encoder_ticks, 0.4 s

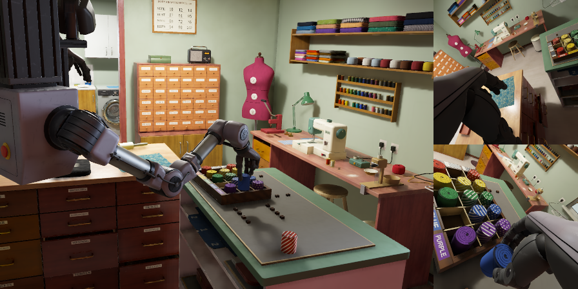R joints 50 4 73 8 -86 -7, 700 -290 1045, 0 0 -100, 99 13 0, 36, tips 15 21 124, 23 72 125, 5 71 125, -12 43 55, -28 40 51. L joints 18 138 119 125 -51 25, 416 414 1378, 0 0 -100, -100 0 0, 96, tips 15 12 123, 26 -105 124, 5 -106 125, -16 -106 122, -40 -102 103. Torso joints 803. Base. Camera -542 -1173 1545, 75 62 -24, 64 -76 3
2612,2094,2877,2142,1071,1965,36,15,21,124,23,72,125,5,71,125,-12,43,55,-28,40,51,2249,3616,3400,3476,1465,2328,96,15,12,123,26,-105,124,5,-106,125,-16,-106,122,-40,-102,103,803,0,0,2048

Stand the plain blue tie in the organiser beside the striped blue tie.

2684,1989,2732,2101,1142,1919,21,16,33,121,23,66,124,5,65,123,-12,42,56,-27,40,51,2250,3615,3400,3475,1465,2328,96,15,12,123,26,-105,124,5,-106,125,-16,-106,122,-40,-102,103,803,0,0,2048
